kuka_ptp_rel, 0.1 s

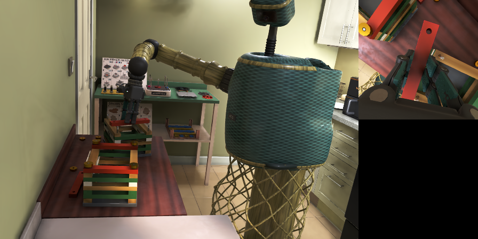R joints 110 51 76 123 94 76 61, 640 -144 210, 17 10 -98, 18 -98 -7, 28. Torso joints 675. Base. Camera 990 1165 626, -40 -87 -29, -92 39 9

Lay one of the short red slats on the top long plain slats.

PTP_REL {A1 0.50, A2 0.86, A3 -0.35, A4 1.19, A5 -0.36, A6 0.38, A7 2.55}
GRIP(0.0)
